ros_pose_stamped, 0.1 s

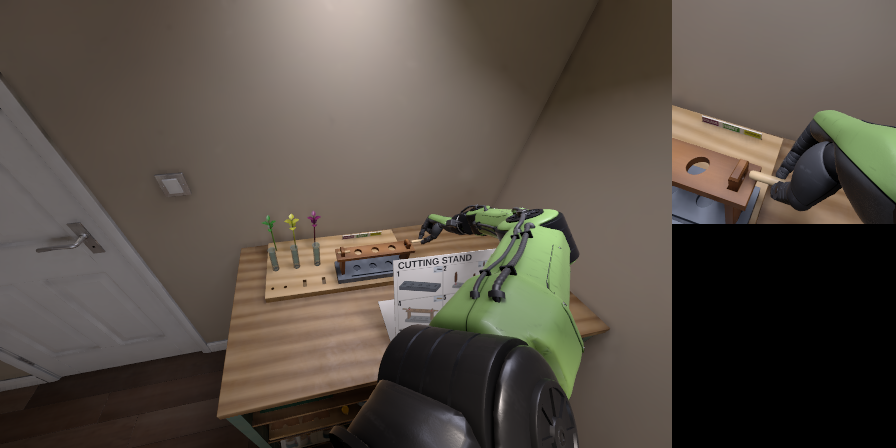R 291 -741 164, 29 24 -92, 74 -67 6, 0, tips 15 36 124, 16 55 126, 7 45 63, -10 43 56. Base. Head -49 40. Camera 106 -64 764, 51 -57 -64, -75 -66 0
pose: {position: {x: 0.2912, y: -0.7407, z: 0.1643}, orientation: {x: -0.894, y: -0.403, z: -0.187, w: 0.051}}
gripper: {position: 0.0000}
thumb: {thumb_x: 0.0149, thumb_y: 0.0357, thumb_z: 0.1244}
index: {index_x: 0.0161, index_y: 0.0554, index_z: 0.1255}
middle: {middle_x: 0.0066, middle_y: 0.0447, middle_z: 0.0630}
ring: {ring_x: -0.0101, ring_y: 0.0428, ring_z: 0.0555}
base: {forward: 0.0000, left: 0.0000, turn_left: 0.000}
head: {pan: -0.849, tilt: 0.701}

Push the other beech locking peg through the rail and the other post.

pose: {position: {x: 0.2918, y: -0.7418, z: 0.1564}, orientation: {x: -0.893, y: -0.405, z: -0.188, w: 0.054}}
thumb: {thumb_x: 0.0165, thumb_y: 0.0461, thumb_z: 0.1213}
index: {index_x: 0.0175, index_y: 0.0445, index_z: 0.1216}
ring: {ring_x: -0.0101, ring_y: 0.0429, ring_z: 0.0555}
